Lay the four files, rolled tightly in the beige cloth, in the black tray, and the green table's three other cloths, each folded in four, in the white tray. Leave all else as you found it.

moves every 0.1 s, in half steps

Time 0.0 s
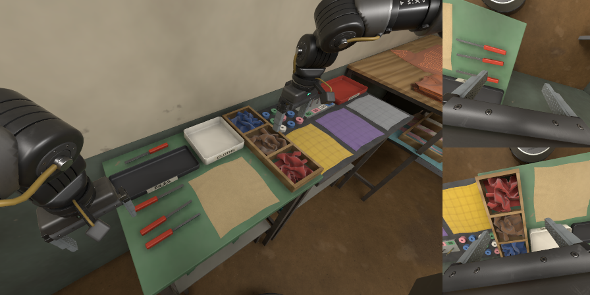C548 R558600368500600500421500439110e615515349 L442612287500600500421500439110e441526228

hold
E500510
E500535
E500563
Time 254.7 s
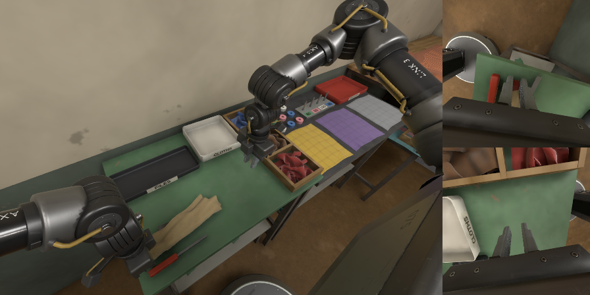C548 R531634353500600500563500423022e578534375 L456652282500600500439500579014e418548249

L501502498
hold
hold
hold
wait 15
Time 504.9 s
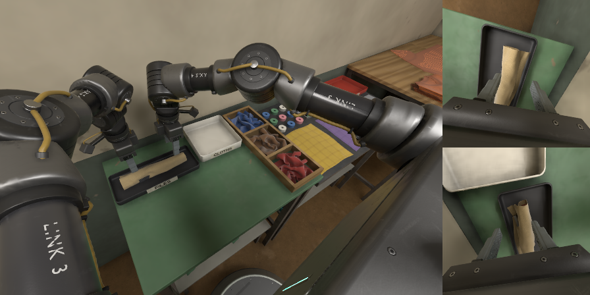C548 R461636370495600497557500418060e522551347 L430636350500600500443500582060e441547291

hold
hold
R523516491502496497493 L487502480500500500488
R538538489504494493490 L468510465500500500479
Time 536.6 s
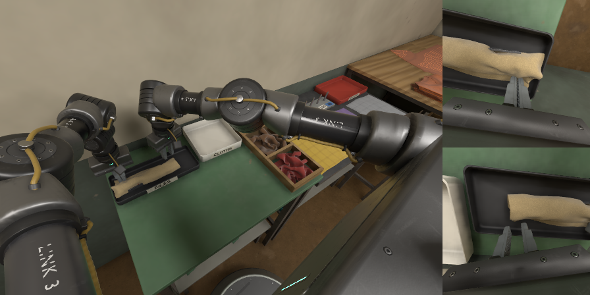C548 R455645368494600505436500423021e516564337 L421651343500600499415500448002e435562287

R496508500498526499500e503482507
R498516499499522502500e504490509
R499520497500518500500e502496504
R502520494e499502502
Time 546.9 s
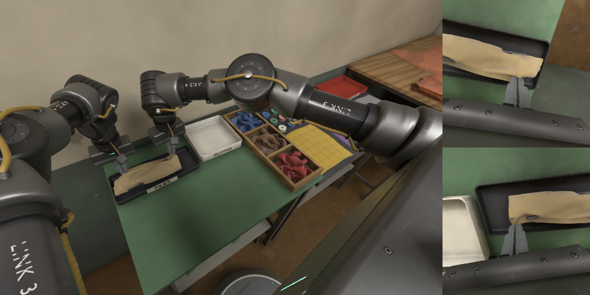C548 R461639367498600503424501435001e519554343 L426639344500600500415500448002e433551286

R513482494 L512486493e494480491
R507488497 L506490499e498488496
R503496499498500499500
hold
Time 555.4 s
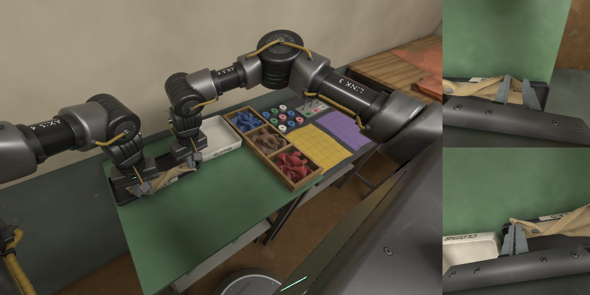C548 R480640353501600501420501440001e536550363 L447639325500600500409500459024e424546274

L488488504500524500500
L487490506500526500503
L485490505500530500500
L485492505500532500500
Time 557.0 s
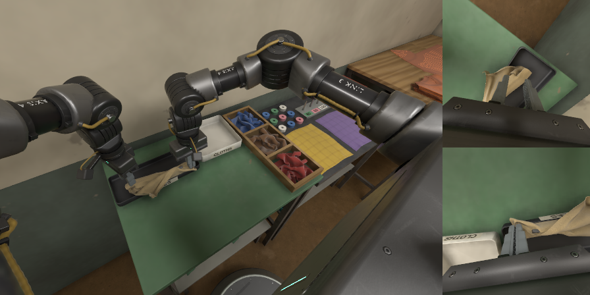C548 R480640353501600501420501440001e536550363 L434633332500600500420500560030e427537276

L487496509500534500500
L487496509499532502503
L488496507499530502500
L490498505500526500500
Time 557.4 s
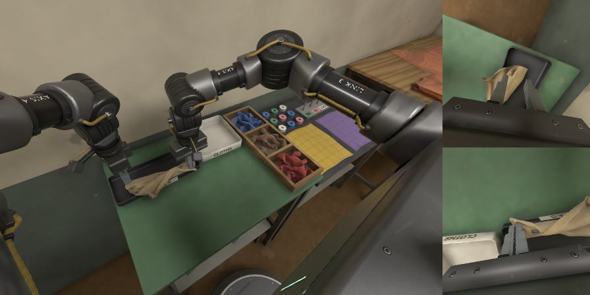C548 R480640353501600501420501440001e536550363 L431632334500600499436500577033e429536277

L490498505500522500500e499508502
L491498506500522500500e501506503
L492500505500518500500e503498502
L495498504500514500500
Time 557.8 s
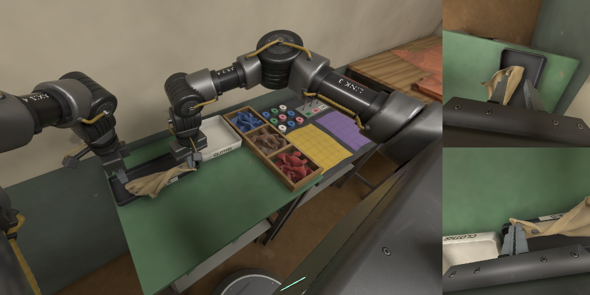C548 R480641353501600501420501440001e536550363 L429632335500600499448500585033e429536278

L497498501500510500500
L499498502
L500500500502502501500
L500500500
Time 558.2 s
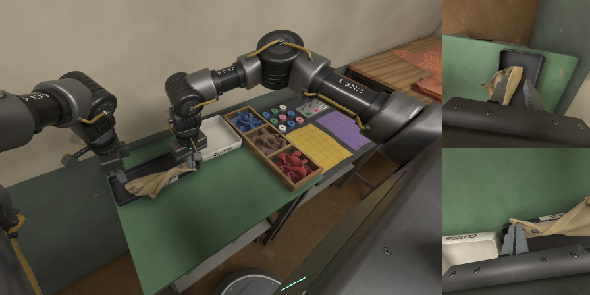C548 R480640353501600501420501440001e536550363 L429632335500600500451500587033e429536278

L500500500500500500500
hold
hold
L510510506500508500494
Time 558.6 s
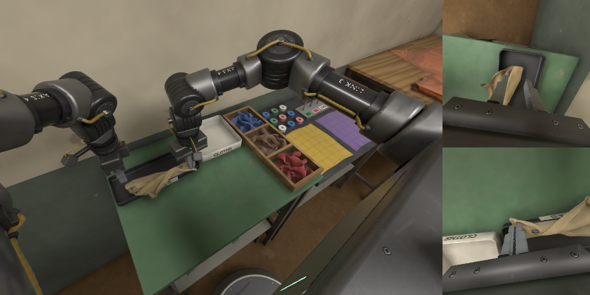C548 R480640353501600501420501440001e536550363 L429632335500600500451500587033e429536278

L522522514500516500486
L534534522500522500500
L539540528500526500490e518540531
L536538525500526500500
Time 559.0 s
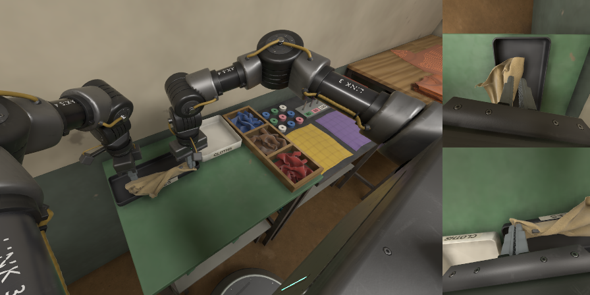C548 R480640353501600501420501440001e536550363 L437639340500600499467501594012e433541283

L527528517500520500500
L513514509
L506504502
hold
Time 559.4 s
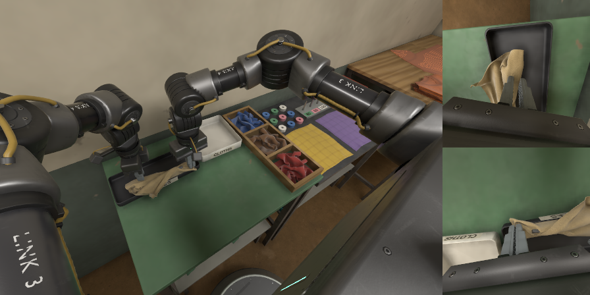C548 R480640353501600501420501440001e536550363 L439642341500600500473500596012e435544286

hold
hold
L500502500
L500504500
L498508499500502500500
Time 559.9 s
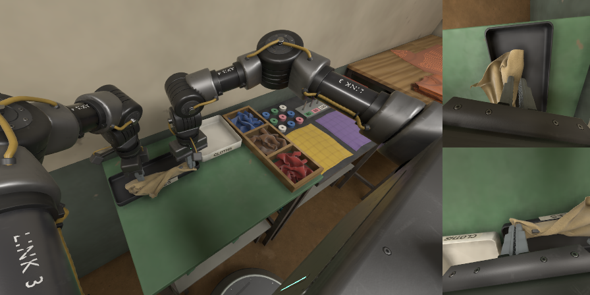C548 R480640353501600501420501440001e536550363 L439643341500600500473500596012e435545286

L498510499
L500512500
L500512500
L500512500
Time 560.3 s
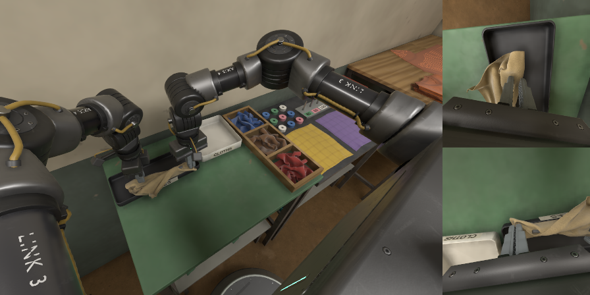C548 R480640353501600501420501440001e536550363 L439645341500600500474500597012e435546287

L500510500
L500498500
L500496500
hold
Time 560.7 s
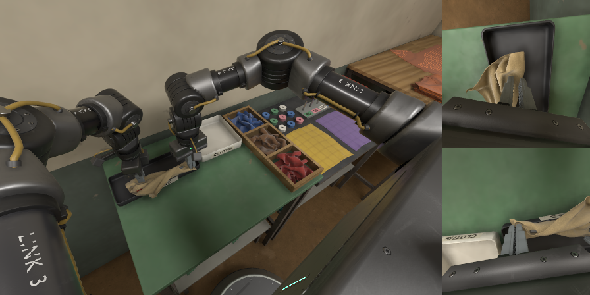C548 R480640353501600501420501440001e536550363 L439645341500600500474500597012e435546287

hold
hold
hold
L501500498
L503502499
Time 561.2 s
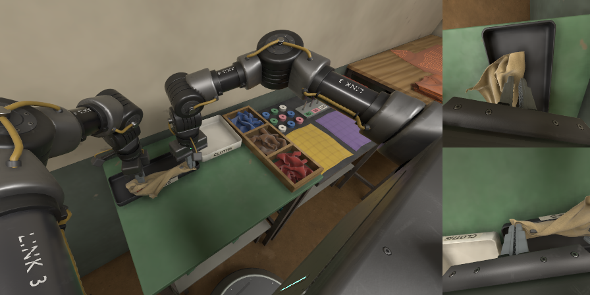C548 R480640353501600501420501440001e536550363 L439645341500600500474500597012e435546287

L504502498
L504502498
hold
L500504500
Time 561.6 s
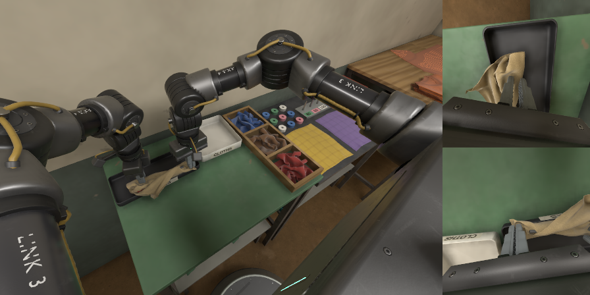C548 R480640353501600501420501440001e536550363 L439645341500600500474500597012e435547286

hold
L500502500
hold
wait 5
R502498501
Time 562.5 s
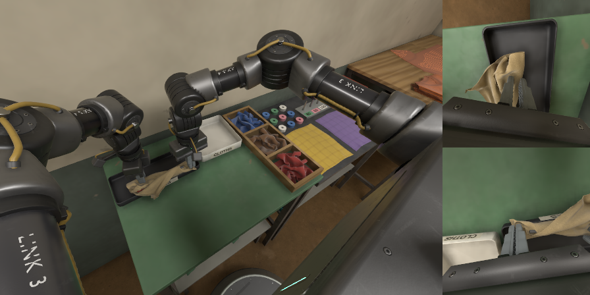C548 R480640353501600501420501440001e536550363 L439646341500600500474500597012e435547286

R506498502
R508498503
R510496504
R511496505
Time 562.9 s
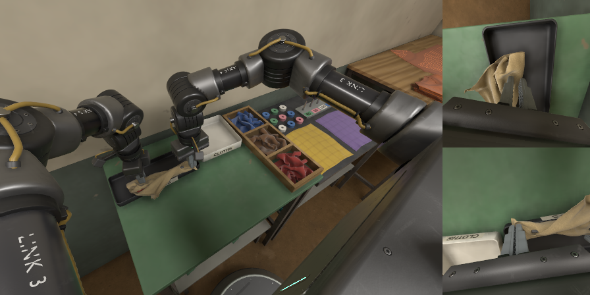C548 R481640354500600501420501440001e537549365 L439646341500600500474500597012e435547286

R511496505
R512496503
R512496503 L500504500
R512498503
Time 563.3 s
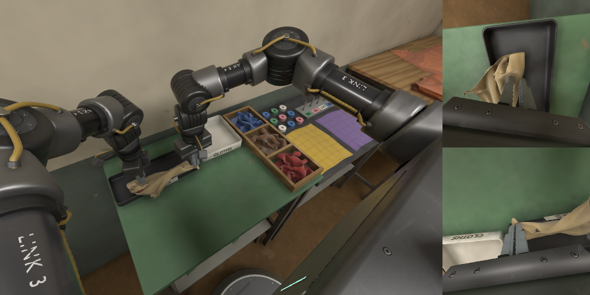C548 R484639355500600501420501440001e539549366 L439646341500600500474500597012e435547286

R511496505497500501500 L501502498
R510496504
R508498503
hold
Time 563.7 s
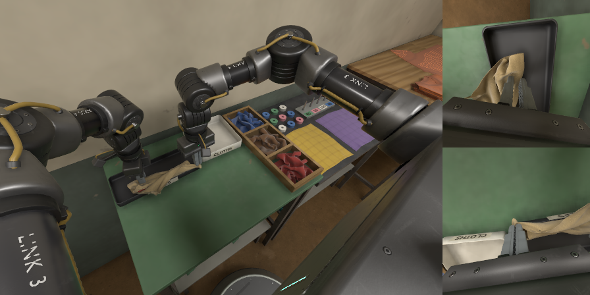C548 R486639355500600500420500439001e541548368 L440646341500600500474500597012e435547286

L500502500
hold
hold
hold
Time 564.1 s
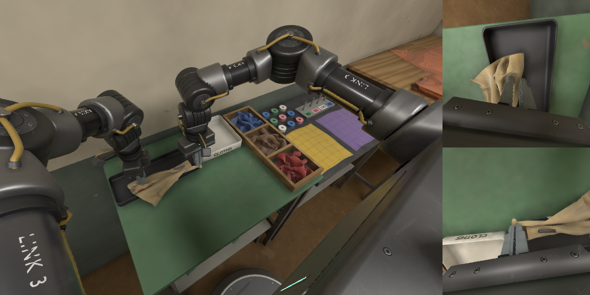C548 R486639355500600500420500440001e541548368 L440646341500600500474500597012e435547287

L500504500
hold
R500500493500494500500 L500502500
R496502483503488499500
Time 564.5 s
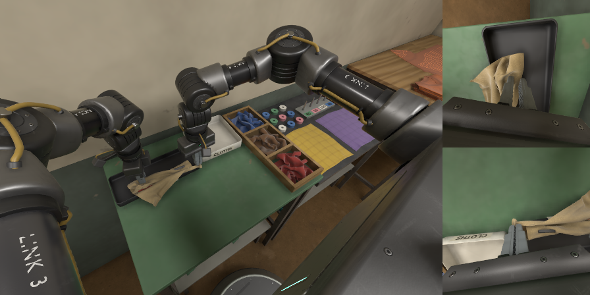C548 R486639355500600500421500439001e541548368 L440646341500600500474500597012e435547287

R496506473503482499500
R495508466500478500500
R498512466500476500500
R502516471500476500500
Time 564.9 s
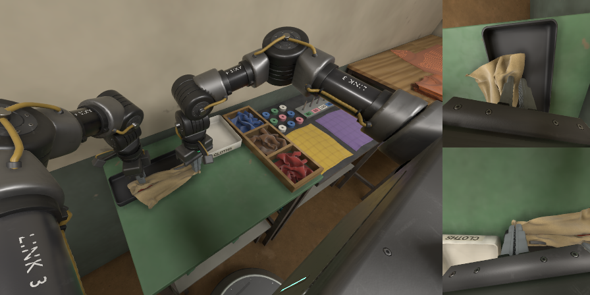C548 R485640349500600501431500427001e539549366 L439646341500600500474500597012e435547287

R504522474500478500500
R503524476500480500500
R505526477500482500500
R507528481498482499500
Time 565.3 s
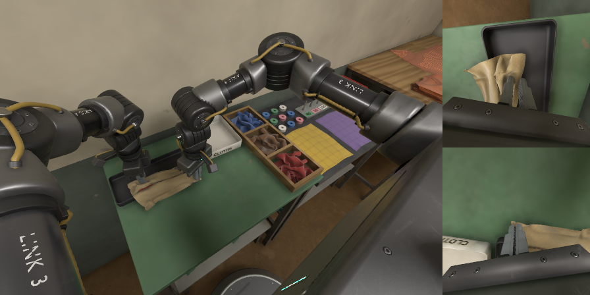C548 R486645344500600501443501418001e537552365 L439646341500600500474500597012e435547287

R507526485498482499500e495508497
R506520490500484500508
R505512492502490501500
R505506492500494500515 L501498498501500498503
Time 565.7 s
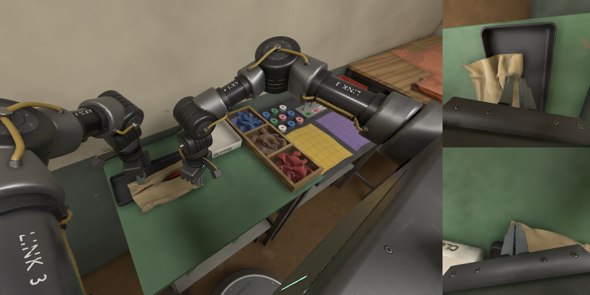C548 R487650341500600501452501412007e536553364 L439646341500600500474500597012e435547287

R503500495500494500500 L501494498
R501498498500494500505 L500492500502498501508
R502486501500490500500 L498486499502496501500
R501470503500484500505 L497478498500494500505
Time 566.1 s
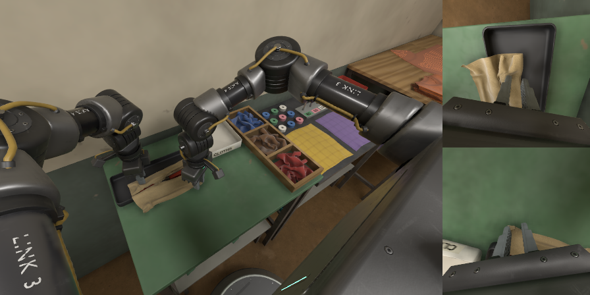C548 R487649340500600501457501410021e536552364 L439645341500600501473499596020e434546286

R500460504500476500500 L495472497500492500500
R498460506500472500500 L493472496500490500500
R496466510500470500500 L492478495500490500500
R493474515500470500504 L492482495500490500505
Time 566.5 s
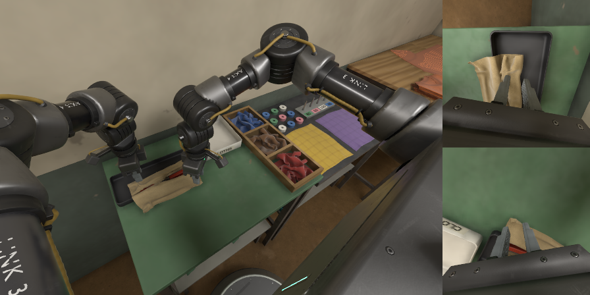C548 R487641342500600501476501403026e537546365 L438639340500600501466499594025e433543284

R490480520500468500500 L493486493500492500500
R485482524500464500500 L491486492498492499500
R483484527500464500500e496478491 L492488490498492499500
R481484530500462500505e495480490 L491488492500492500504
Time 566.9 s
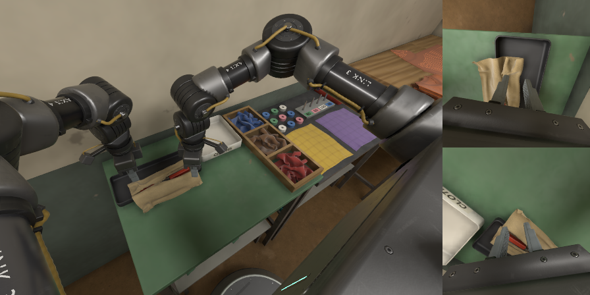C548 R484637347499600501501501400030e537542364 L436636339500600500460500592030e431541282

R480484532500462500500e495482490 L492490490500492500500
R477486533500462500500e491486487 L492488490500492500503
R477488533500464500500e487484482 L492490490500494500500
R477488533500464500504e490490486 L493490493500494500500
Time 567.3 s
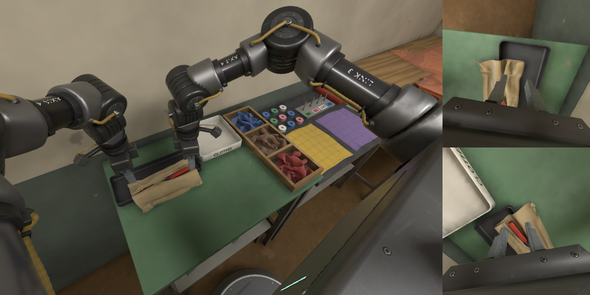C548 R480635353500600500525500403035e536538361 L435634337500600501456500590037e429540280

R480490532500468500500e488492485 L493492493500494500500
R481492530500470500500e488494485 L494494494500496500505
R481492526500474500500 L494494494500496500500
R484494521500478500504 L496496495
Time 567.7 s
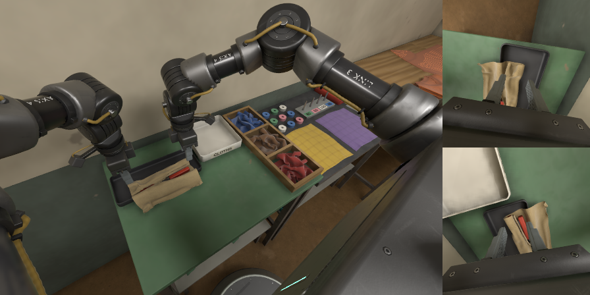C548 R475632360500600500549500413039e533537358 L433633335500600501452500588042e428539278

R489496517502484501500 L498496496500498500500
R492496512502490501500 L499498497500498500500
R496498507500494500500
L498500499500500500503
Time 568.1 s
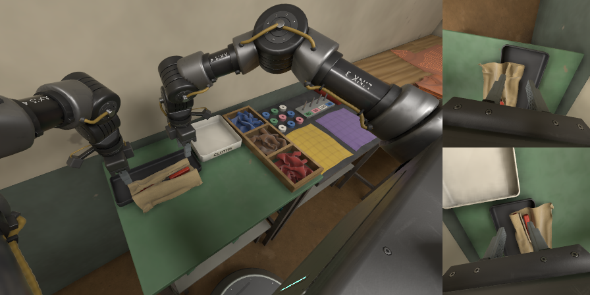C548 R473632363500600500557500418043e532537356 L432632335500600501451500587042e428539277

L498500499
hold
hold
hold
L502510497499502502491
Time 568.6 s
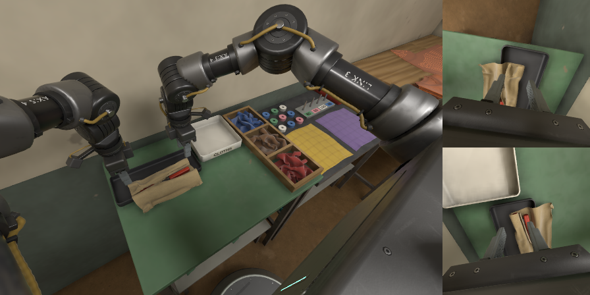C548 R473632363500600500557500418043e531537356 L432632335500600501451500587045e428539277

L504522490499506502483
L506534487500512500500
L505540484500514500486
L504536486500512500500
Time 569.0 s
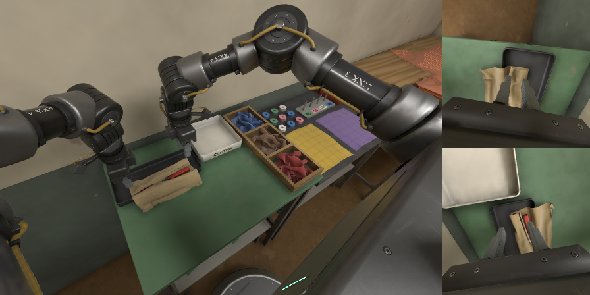C548 R473632363500600500557500418043e532537356 L433639332500600500458500591020e427542277

L505528489500510500500
L503514495
hold
L501500498
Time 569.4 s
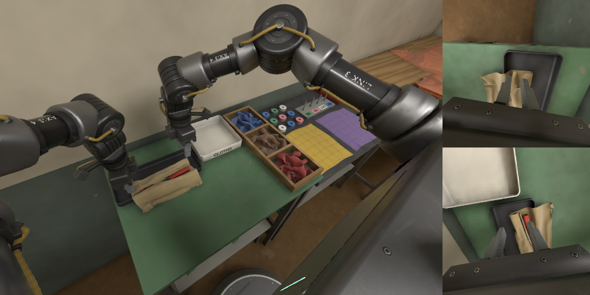C548 R473632363500600500557500418043e532537356 L434642331500600500462500592020e426544277

hold
L500502500
L500508500
L501514498498502499500
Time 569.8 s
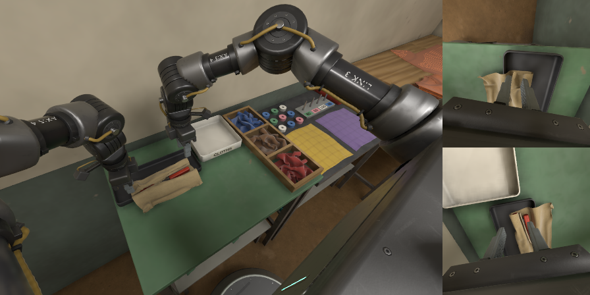C548 R473632363500600500557500418043e532537356 L434643331500600500462500592020e426545277

L501520498
L501522498500502500500
L501520498500502500500
L500518500e502506504
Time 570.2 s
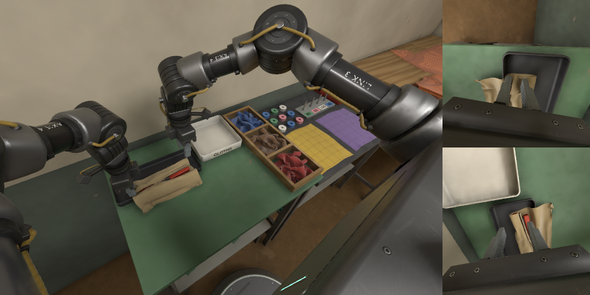C548 R473632363500600500557500418043e532537356 L434648330500600499463501593020e426548277

L502514501
L502510501
hold
hold
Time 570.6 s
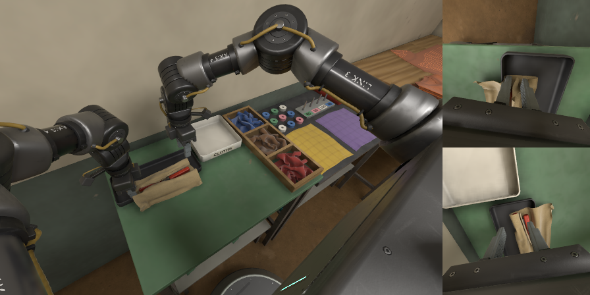C548 R473632363500600500557500418043e532537356 L434650331500600499463501593020e427549278

hold
L498500499500500500490
hold
hold
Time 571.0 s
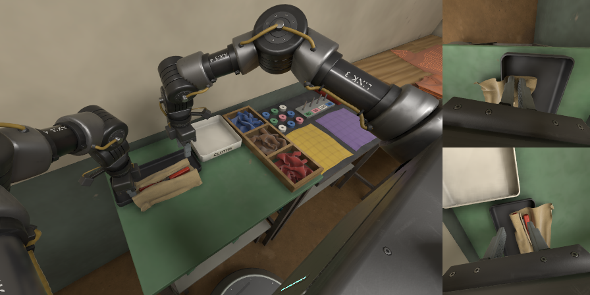C548 R473632363500600500557500418043e532537356 L434650331500600499463501593009e426549278

hold
L502498501500500500495
L503498499500500500495
hold
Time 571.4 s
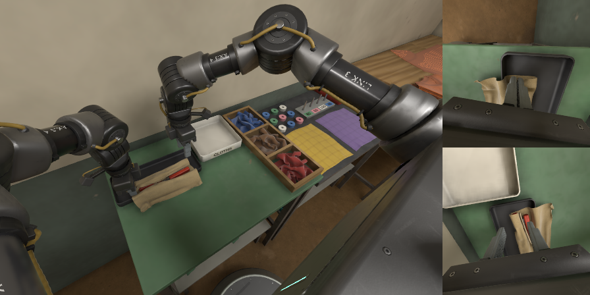C548 R473632363500600500557500418043e532537356 L434650331500600499463501593002e426549278

L500500500
hold
hold
hold
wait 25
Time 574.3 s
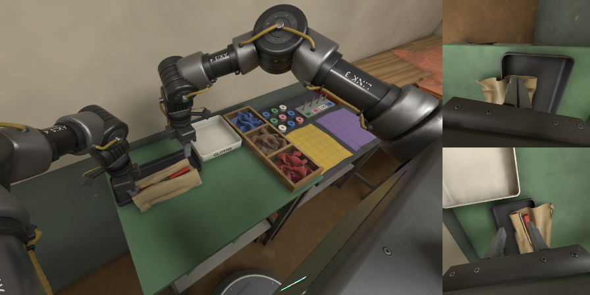C548 R473632363500600500557500418043e532537356 L434650331500600499463501593002e426549278

hold
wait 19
L500492500
L499482502502498501500
L499472502502496501500
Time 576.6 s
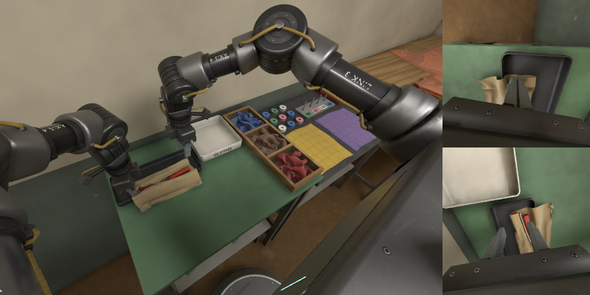C548 R473632363500600500557500418043e532537356 L434648331500600500463500593002e426548278

L497470501500494500500
L495470504500492500500
L494472510500492500500
L494476513500492500500
